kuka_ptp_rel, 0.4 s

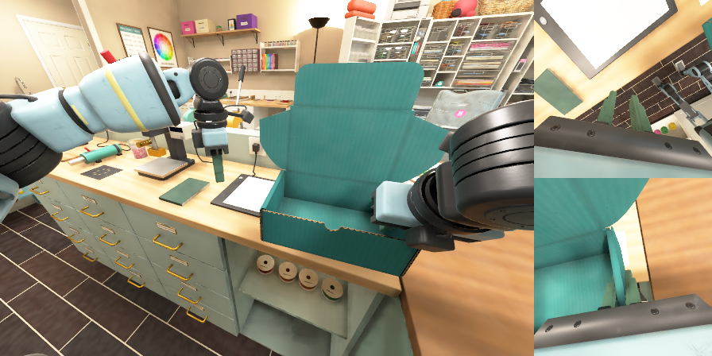R joints 151 34 -95 121 80 -85 87, 511 -108 1012, 58 0 -82, 0 -100 0, 9. L joints 148 40 -96 82 107 -103 -10, 565 265 1023, -1 2 -100, -80 -60 0, 24. Torso joints 313. Base. Head 18 30. Camera 229 28 1239, 82 27 -50, 31 -95 0

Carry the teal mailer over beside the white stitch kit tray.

R: PTP_REL {A1 0.03, A2 0.02, A3 0.02, A4 0.06, A5 0.01, A6 -0.02, A7 0.03}
R: GRIP(0.0)
L: PTP_REL {A1 0.03, A2 0.03, A3 0.01, A4 0.08, A5 0.01, A6 -0.01, A7 0.05}
SET_base({forward -4.3, left 47.8, turn_left 0.15})
